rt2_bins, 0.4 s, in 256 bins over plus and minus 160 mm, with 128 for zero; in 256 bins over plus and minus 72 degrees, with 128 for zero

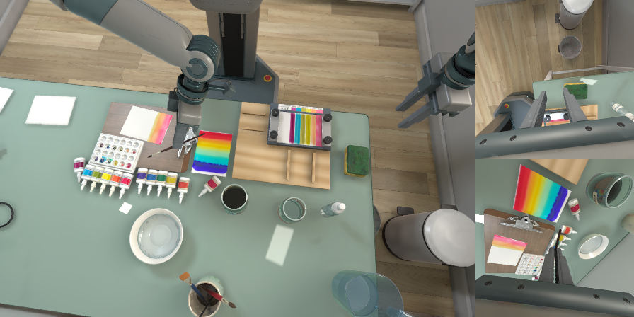R 632 -54 151, 37 -32 -87, 92 25 30, 5. L 496 544 177, 0 0 -100, 100 4 0, 40. Base. Camera 863 145 770, -31 -5 -95, -12 99 -1

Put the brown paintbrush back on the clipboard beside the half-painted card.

0 104 66 88 95 138 133 255 128 128 128 128 128 128 175 128 128 128
